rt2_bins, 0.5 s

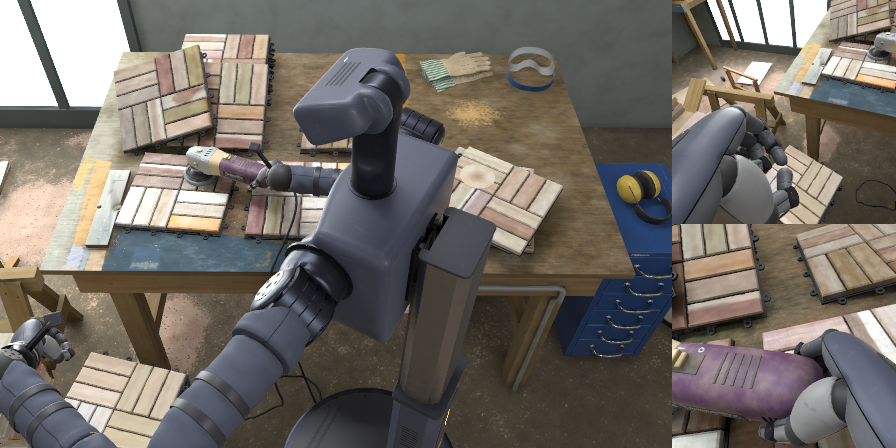R 564 -356 69, 66 11 -74, 2 -99 -13, 36, tips 13 13 127, 20 71 125, 4 56 125, -12 58 122, -28 60 109. L 472 380 323, -16 -44 -88, -94 34 0, 0, tips 18 -37 106, 19 -56 108, 6 -44 74, -10 -40 66, -21 -39 60. Base. Camera -261 698 1380, 32 -58 -75, -88 -48 1

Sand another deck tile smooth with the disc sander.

0 57 120 130 128 127 115 199 128 128 128 128 128 128 128 128 128 128 128 128 128 128 128 128 128 128 128 128 128 255 128 128 128 128 128 128 128 128 128 128 128 128 128 128 128 128 128 128
